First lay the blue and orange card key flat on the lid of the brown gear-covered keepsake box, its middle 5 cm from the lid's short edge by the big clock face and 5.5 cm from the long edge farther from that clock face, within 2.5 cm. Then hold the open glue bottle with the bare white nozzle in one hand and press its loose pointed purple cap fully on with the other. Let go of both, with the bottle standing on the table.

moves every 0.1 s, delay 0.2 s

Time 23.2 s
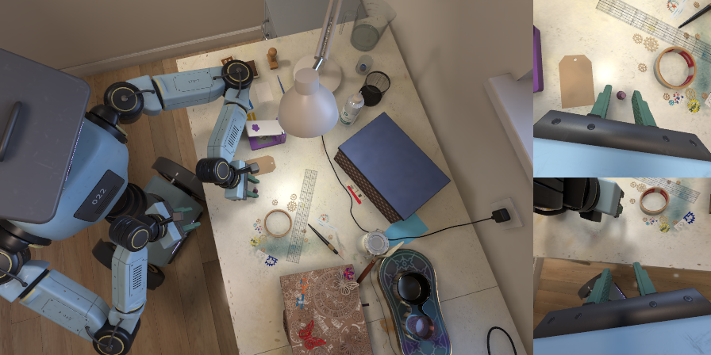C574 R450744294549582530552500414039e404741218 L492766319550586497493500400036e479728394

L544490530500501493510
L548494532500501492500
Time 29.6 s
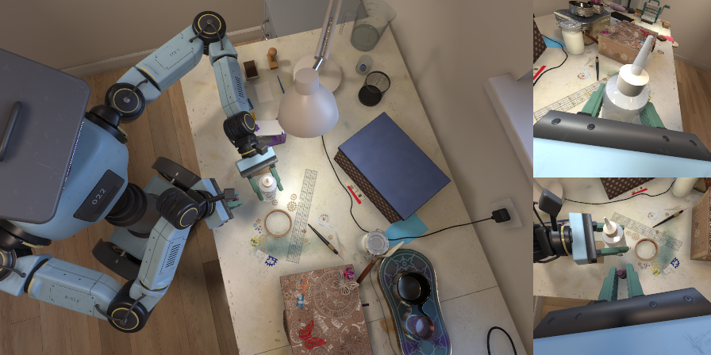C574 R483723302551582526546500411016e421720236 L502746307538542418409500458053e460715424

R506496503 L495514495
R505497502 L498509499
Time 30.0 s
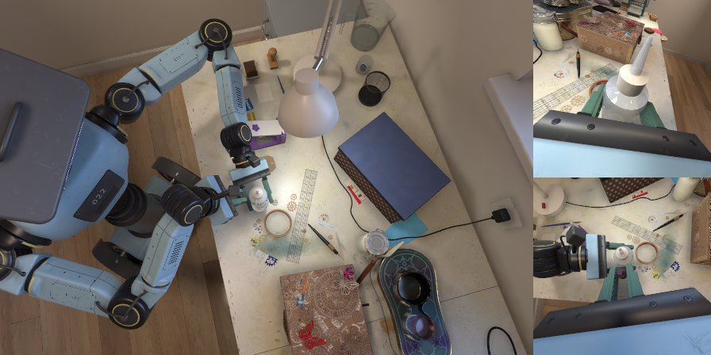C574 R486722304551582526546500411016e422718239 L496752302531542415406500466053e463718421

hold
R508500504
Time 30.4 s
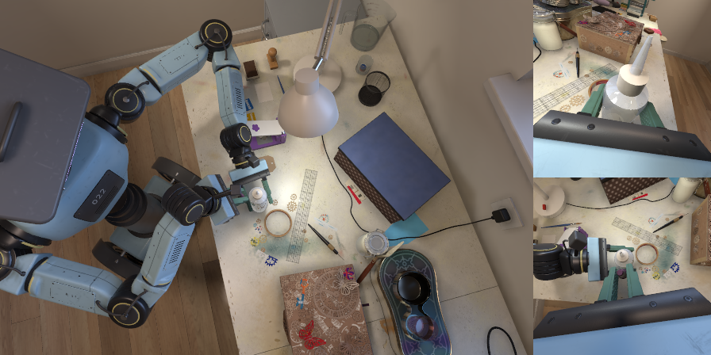C574 R486721304551582526546500411016e422718239 L496752302531542415406500466053e463718421

R521502511
R516506508e502491507
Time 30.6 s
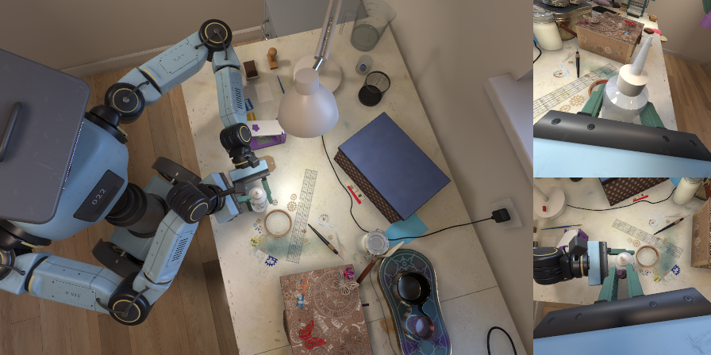C574 R491722306551582526546500411016e423715243 L496752302531541415406500466053e463718421

R508511503e500498499
R502514500e499505496
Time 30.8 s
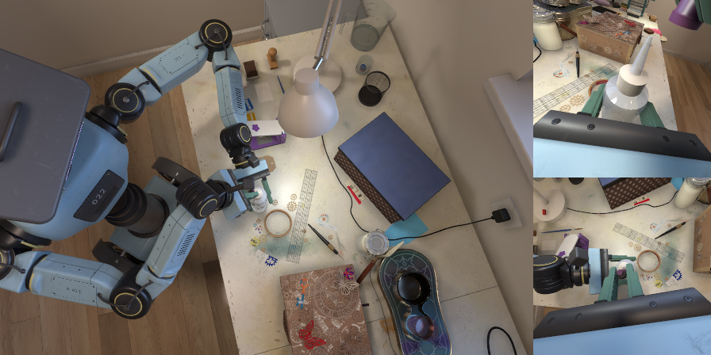C574 R494722308550582526546500411016e424714245 L496752302531542415406500466053e463718421

R500516500
R500515500
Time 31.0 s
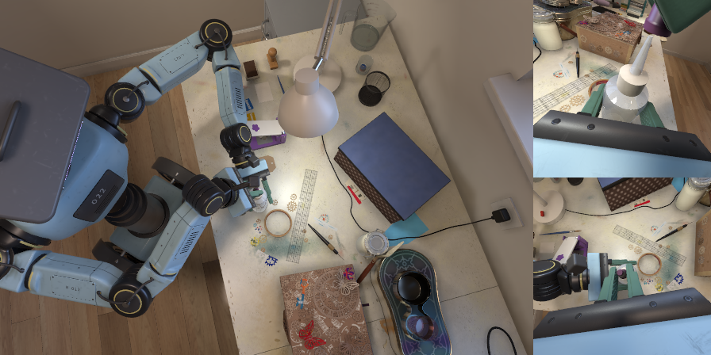C574 R496724309551582526546499411016e424713245 L496752302531542415406500466053e463718421

R500514500
R500511500
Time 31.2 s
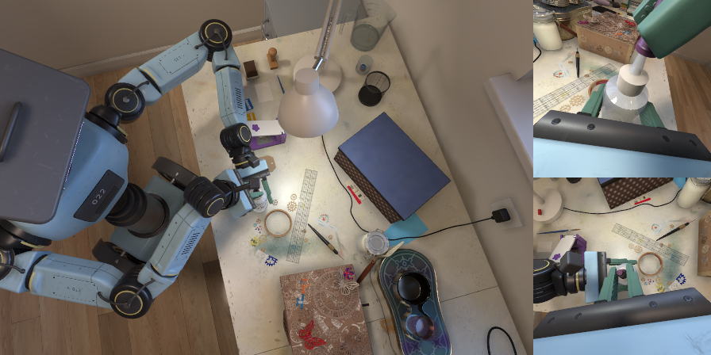C574 R496728309551582526546500411016e423715244 L496752302531541415406500466053e463718421

R500509500
R500508500
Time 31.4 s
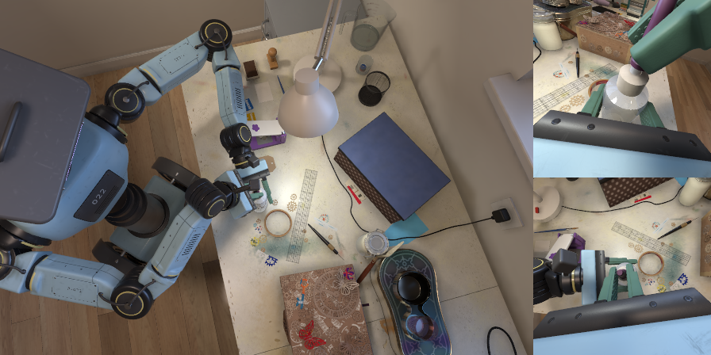C574 R496731309551582526546500411016e423718244 L496752302531542415406501466053e463718421

R500510499
R500510499
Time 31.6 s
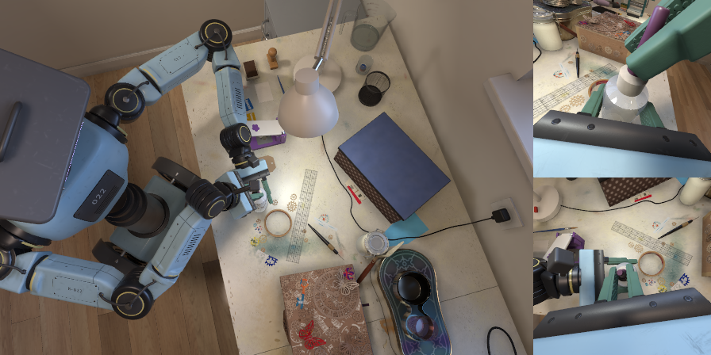C574 R496731309552581526546500411016e423718244 L496752302531541415406501466053e463718421

hold
hold
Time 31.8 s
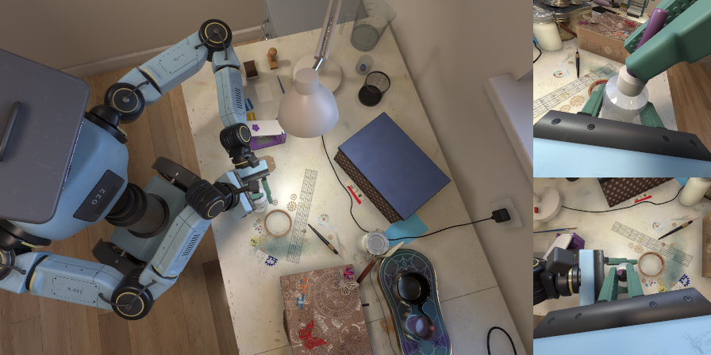C574 R496732309552581527546499411016e423719243 L496752302531541415406501466053e463718421

R500507500
R500504500
R500502500
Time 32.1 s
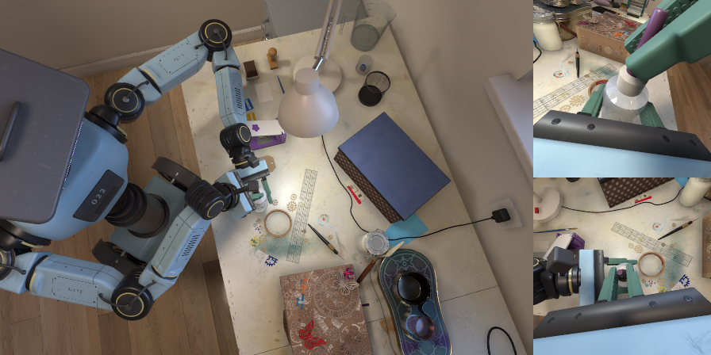C574 R496732309553581527546499411016e423719243 L496752302531542415406501466053e463718421

R499501499
R499500500500501501500
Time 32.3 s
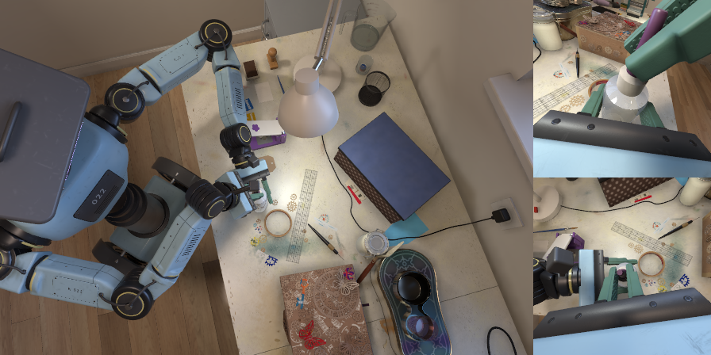C574 R496732309552581526546499411016e423718243 L496752302531542415406501466053e463718421

hold
R500499500
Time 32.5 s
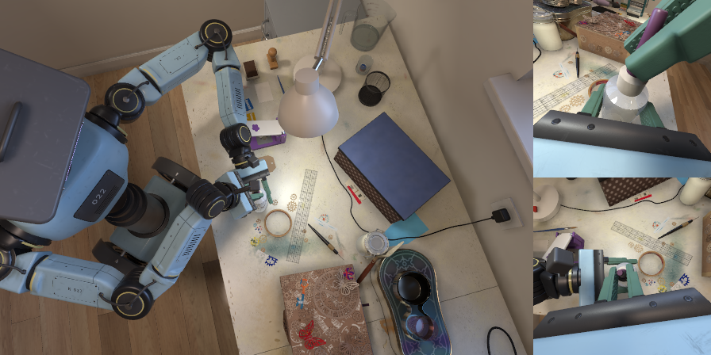C574 R496732309552582526546500411016e423718244 L496752301531542415406501466053e463718421

hold
hold
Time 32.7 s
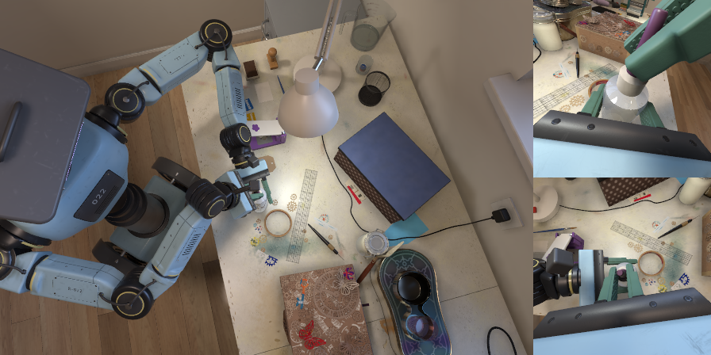C574 R496732309552582526545499411016e423718244 L496752302531541415406501466053e463718421

R500499500500500500517
hold
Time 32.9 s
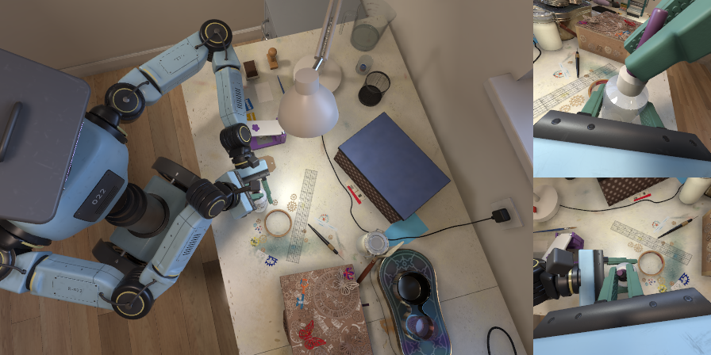C574 R496732309551582526545500411016e423718244 L496752301531542415406501466053e463718421

hold
hold
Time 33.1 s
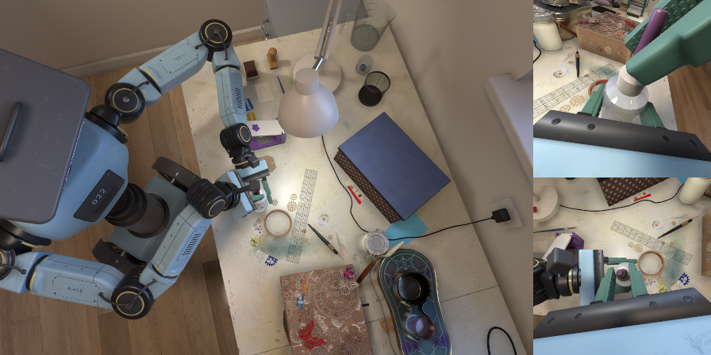C574 R496731309551582526545500411031e423718244 L496752302531542415406500466053e463718421

R496498498500500500503
R491495495
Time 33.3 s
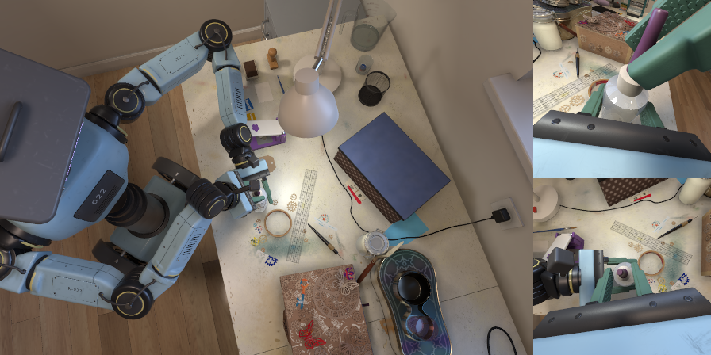C574 R496731309551582526545500411033e423718244 L496752302531542415406500466053e463718421

R483490491500500500506
R475486486
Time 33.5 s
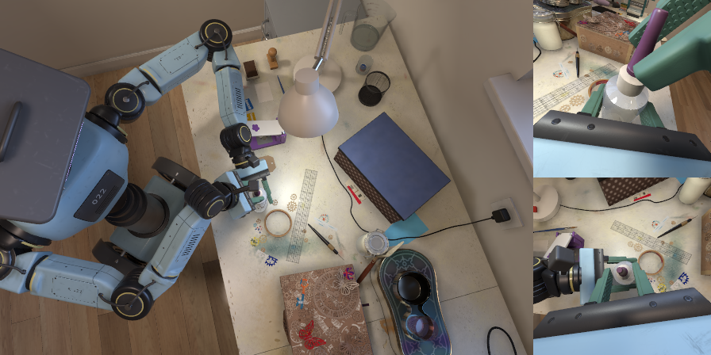C574 R494730308551582526545500411036e423718242 L496752302531542415406500466053e463718421

R470484484500500501509 L503499503501499501500
R468485483 L507493507501497501500
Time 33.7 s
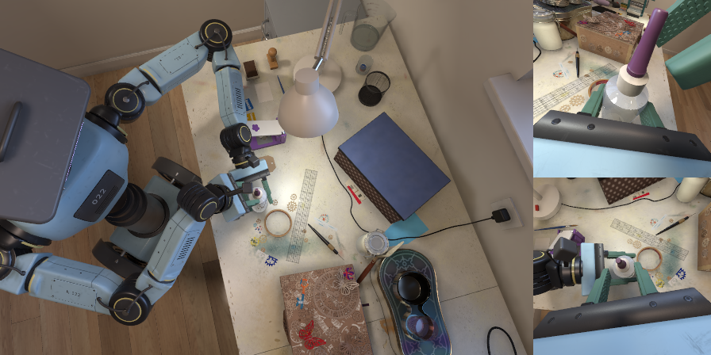C574 R491728306552582526545500411042e422718240 L496752302531542415406500466053e463718421

R472489486500500500504 L515485514500494500500
R479492489e495504489 L524481523500491500500
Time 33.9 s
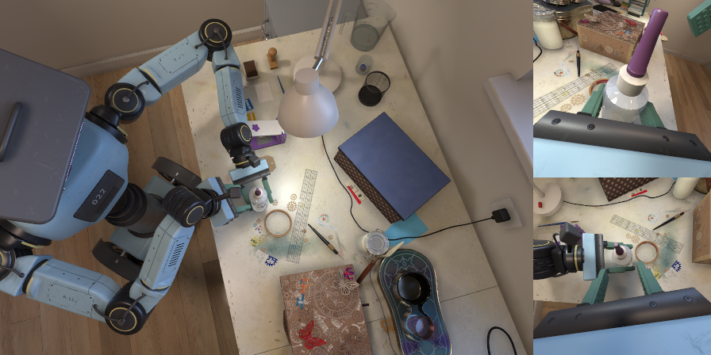C574 R484725303551582526545500411051e421717236 L497752302532543415406500465053e463718421

R487496494e497503494 L533485532500488500500
R495499498e499500498 L539492538500485499500
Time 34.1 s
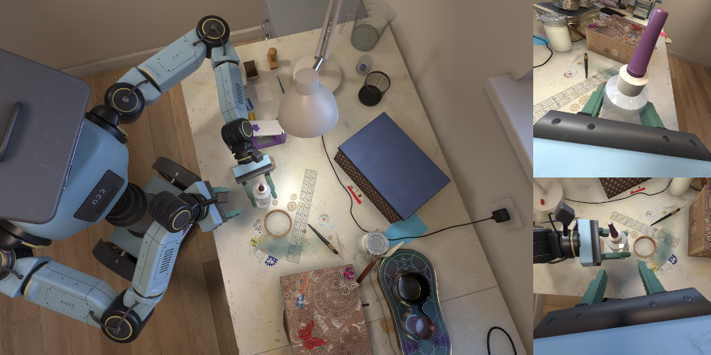C574 R478722300552581526545500411055e419717231 L500748306536542417408500460053e462716423

L541497540500484499500
R500500500 L542500541500484500500
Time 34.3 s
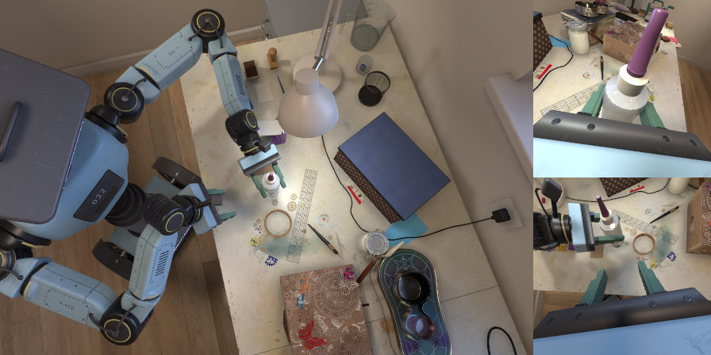C574 R476722299552582526545500411055e418718230 L508746313544543421413500452053e459713426

L542500541500484500500
L542499541500484500500
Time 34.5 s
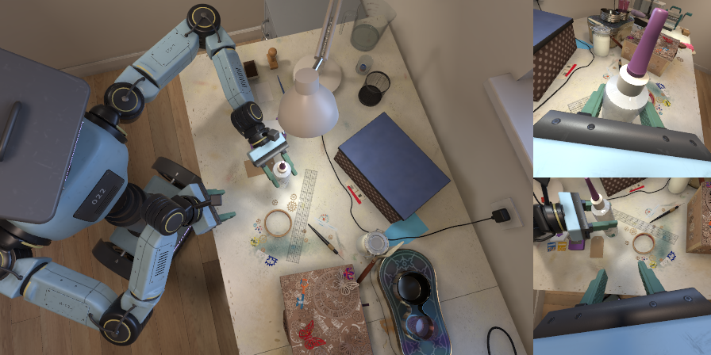C574 R476722299551582526545500411055e418718230 L517746322553542427419500441053e456711428

L541499542500484500500
L541499542500484500500
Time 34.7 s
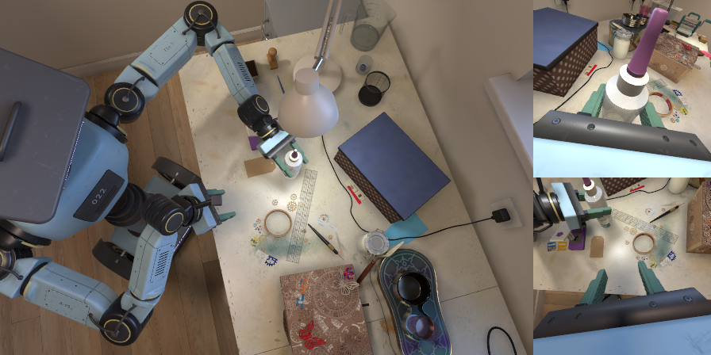C574 R476722299551582526545500411055e418718230 L527746330561542433426500432053e454710430

L540499541500484500500
L540499541500483500500
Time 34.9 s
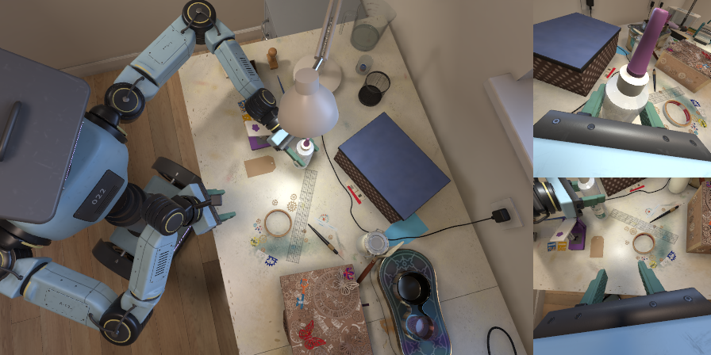C574 R476721299551582526545500411055e418718230 L538746341570543443437500422053e453709431

L540499541500484500500
L540499542500484500500
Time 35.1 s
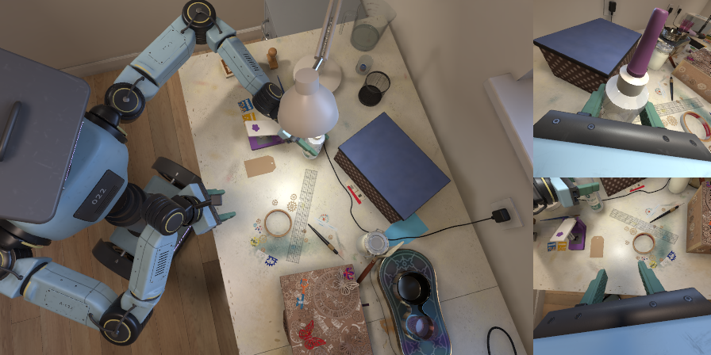C574 R476721299551582526545500411055e418718230 L545746348575543450445500417053e453709431

L540499542500484499500
L540499542500484499500
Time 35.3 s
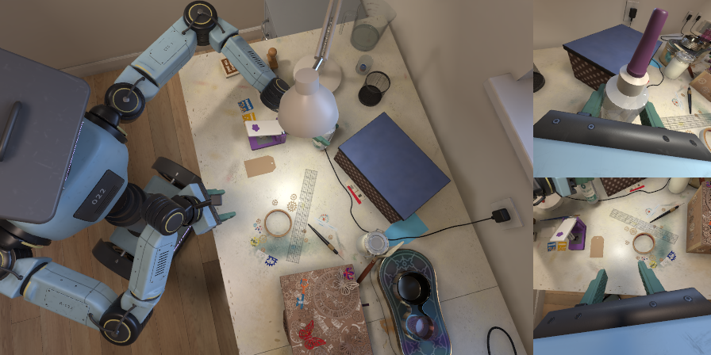C574 R476721299551582526545500411055e418718230 L553746357580543459455500411053e454710430

L537501540500484500500
L532503535500486500500
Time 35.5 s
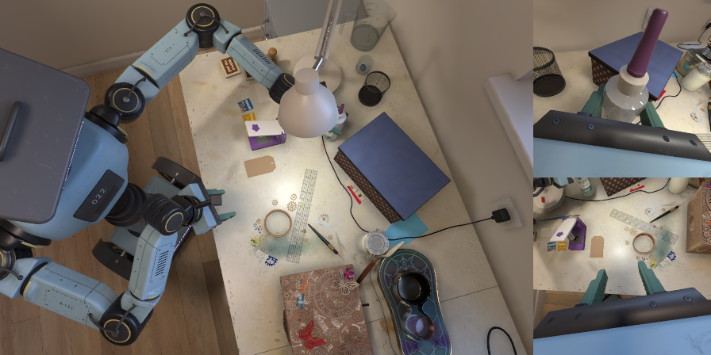C574 R476721299551582526545500411055e418718230 L562746366585542469466500406053e456711428

L526507528500489500500
L518513520500492500500
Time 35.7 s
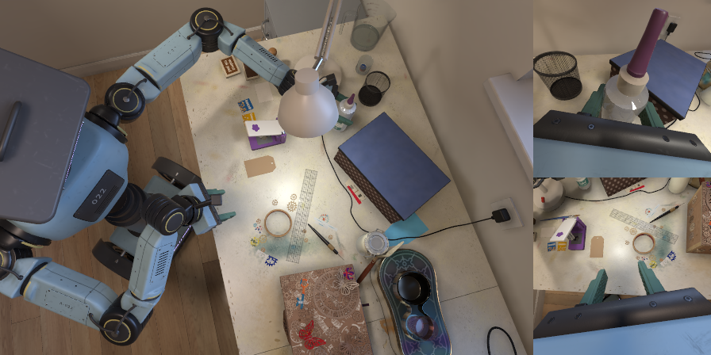C574 R476721299551582526545500411055e418718230 L570746374588543479477500403053e458713426

L511516511500495500500
L505514504
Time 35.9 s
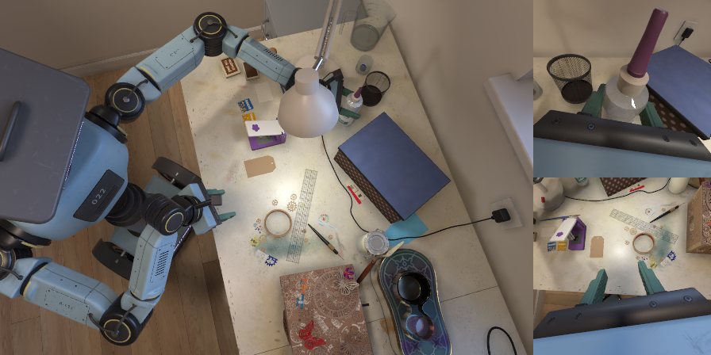C574 R476721299551582526545500411055e418718230 L576748380589543485484500401053e461714424

L501509501
hold
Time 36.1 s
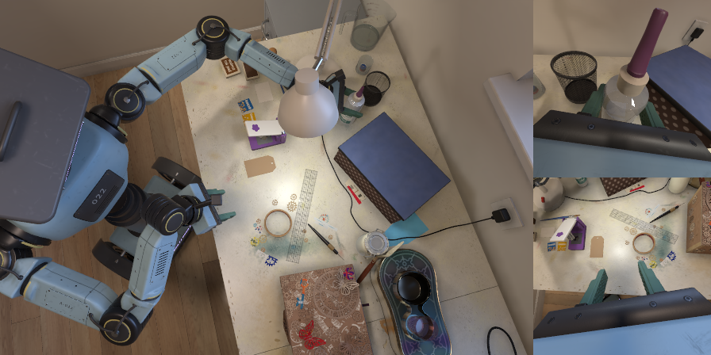C574 R476722299551582526545500411055e418718230 L578752382590543488487500401053e462716423

hold
hold
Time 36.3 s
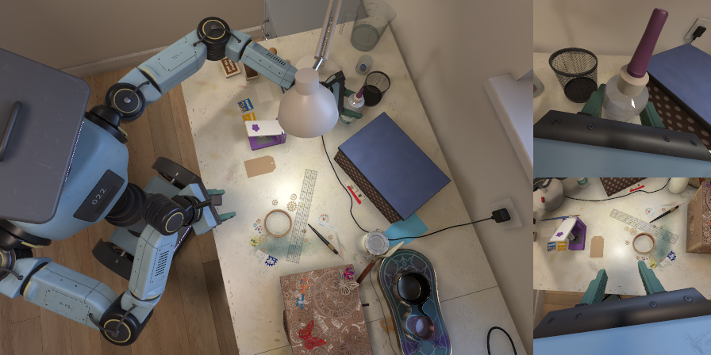C574 R476721299551582526545500411055e418718230 L578753382590542488487500401053e462717422

L500501500500500500535
hold
hold
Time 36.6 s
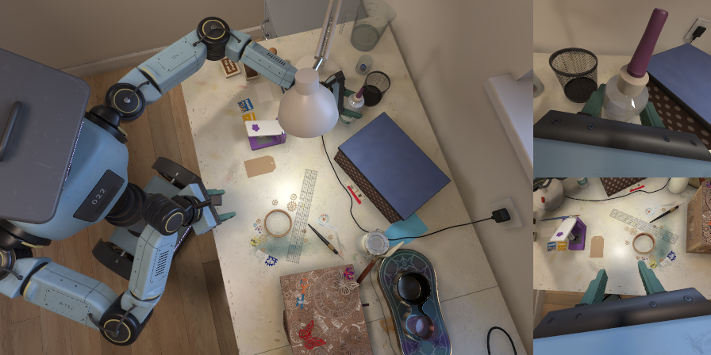C574 R476721299551582526545500411055e418718230 L578753382590542488487500401053e462717422

hold
hold
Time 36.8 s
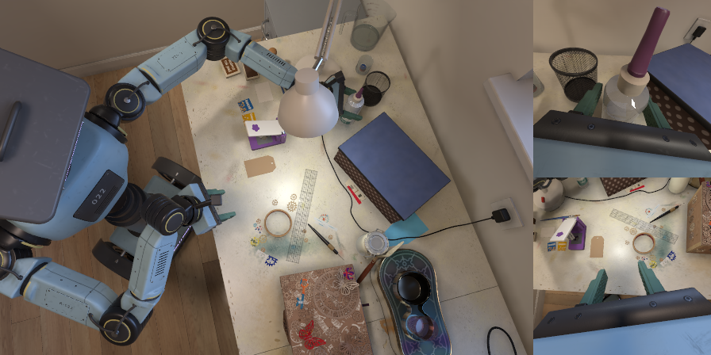C574 R476722299551582526545500411055e418718230 L578753382590542488487500401081e462717422

hold
L496499500
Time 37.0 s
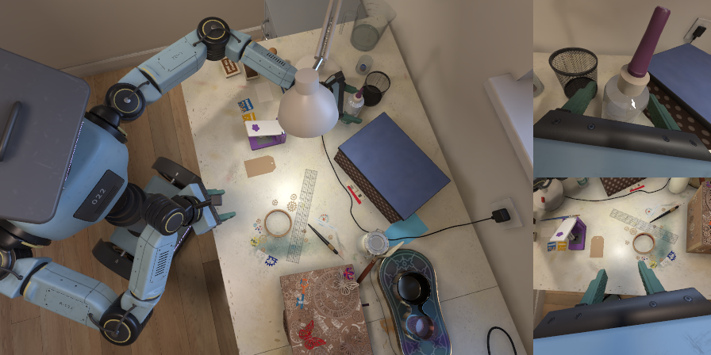C574 R476722299551582526545500411055e418718230 L578753382590542488487500401088e462717422

L490497501
L483493503
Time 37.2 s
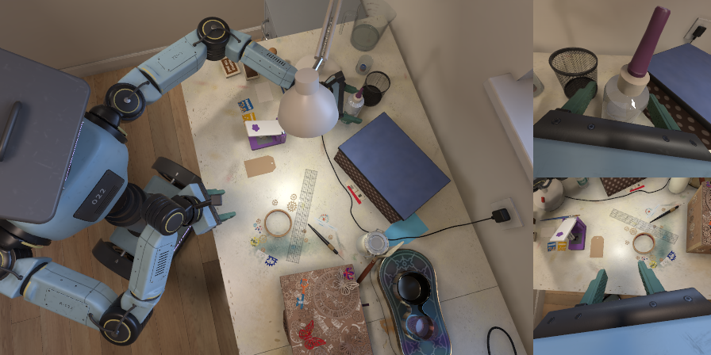C574 R476722299551582526545500411055e418718230 L577753382590542488487500401088e462717422

L476489503
L475484503
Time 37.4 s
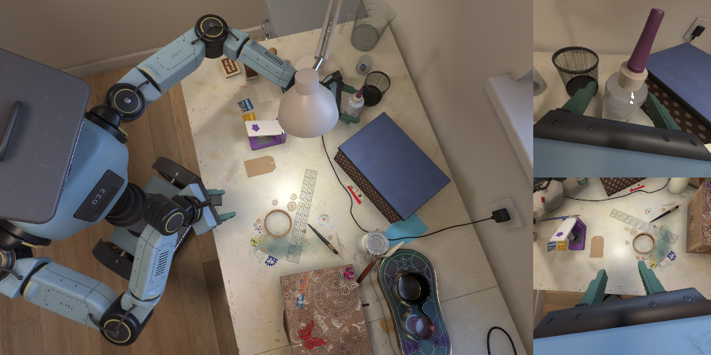C574 R476722299551582526545500411055e418718230 L575753382590542488487500401088e461716424

L478478502
L484478501
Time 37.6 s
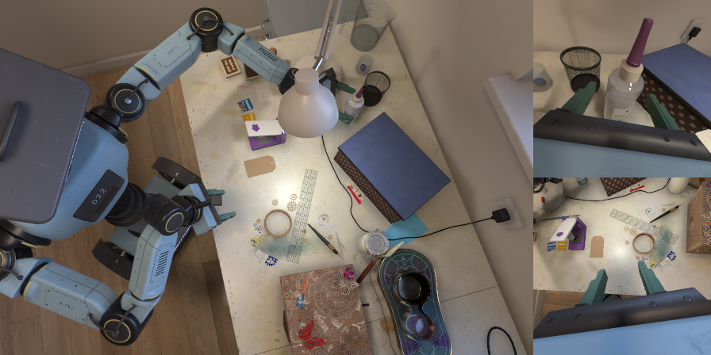C574 R476721299551582526545500411055e418718230 L568749383590542488487500401088e456711429

L489482501
L494489501
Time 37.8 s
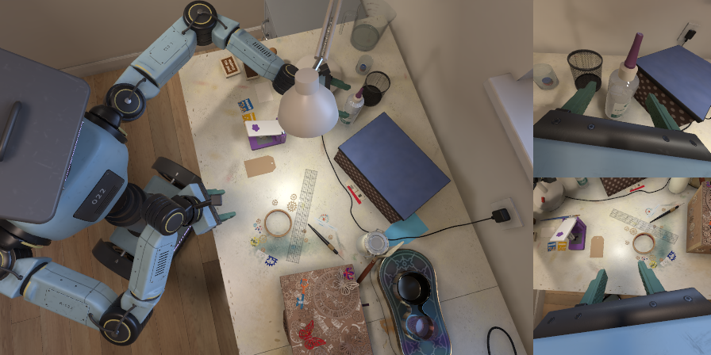C574 R476722299551582526545500411055e418718230 L565745383590542488487500401088e454710430

hold
hold
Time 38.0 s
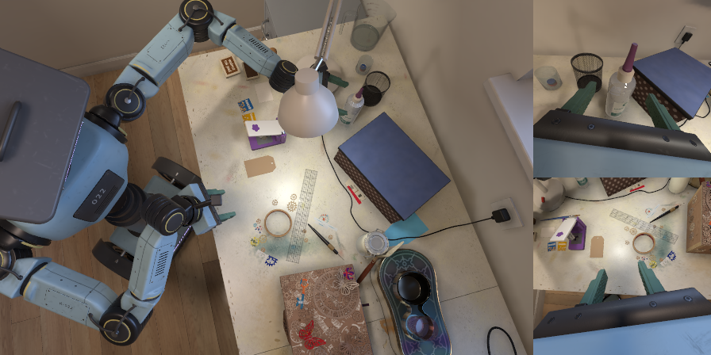C574 R476721299551582526545500411055e418718230 L563741384590542488487500401088e452708431

hold
hold
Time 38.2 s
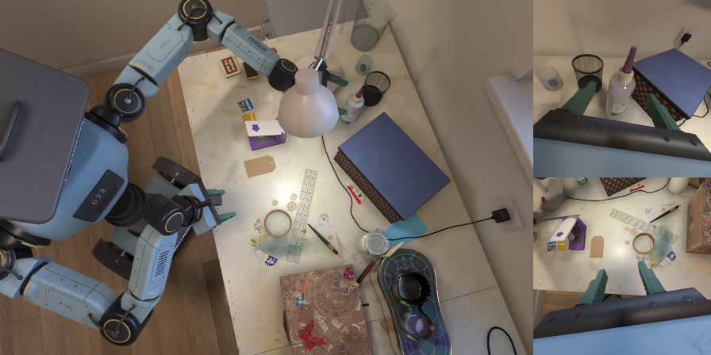C574 R476722299551582526545500411055e418718230 L563741384590543488487500401088e451707432

hold
hold
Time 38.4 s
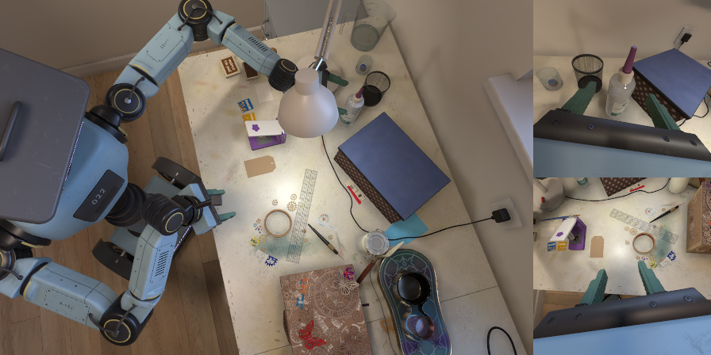C574 R476722299551582526545500411055e418718230 L563741384590543488487500401088e451707432

hold
hold
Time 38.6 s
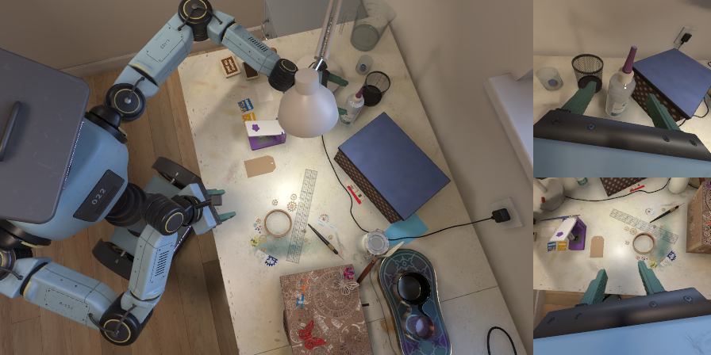C574 R476721299551582526545500411055e418718230 L563741384590542488487500401088e451707432

hold
hold
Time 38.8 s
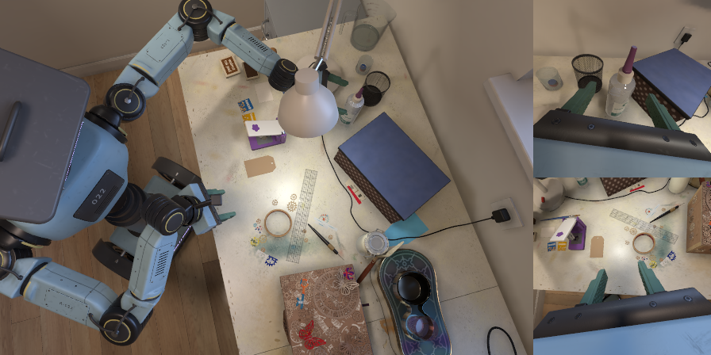C574 R476721299551582526545500411055e418718230 L563741384590542488487500401088e451707432

done
